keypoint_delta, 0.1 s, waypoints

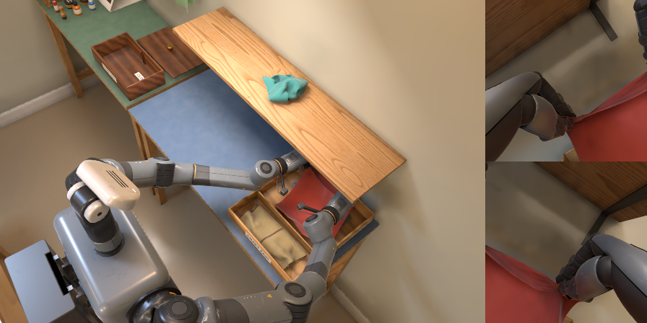R 427 1260 738, 45 73 51, 57 -67 47, 0, tips 13 39 124, 24 48 124, 6 52 125, -13 47 121. L 316 1264 869, 60 74 30, -60 67 -43, 0, tips 14 -42 123, 24 -50 125, 6 -51 126, -13 -48 121. Base. Camera 2259, 4 82 57, 100 -5 0

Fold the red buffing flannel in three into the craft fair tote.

R508505506t509534483i498481491m500490495r500501500 L509503508497502498498503498t507470485i498520490m500513493r500500500 B500500500
